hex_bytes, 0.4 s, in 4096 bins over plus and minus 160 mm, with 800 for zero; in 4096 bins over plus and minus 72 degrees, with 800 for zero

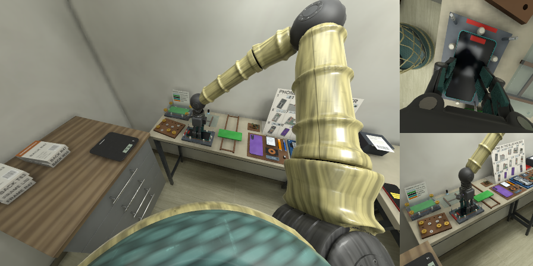R -9 619 604, 0 100 0, 28 0 96, 54. Base. Head -19 46. Camera 665, 0 72 69, 100 0 0

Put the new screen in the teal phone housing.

7D682180180080080083F800800800800800
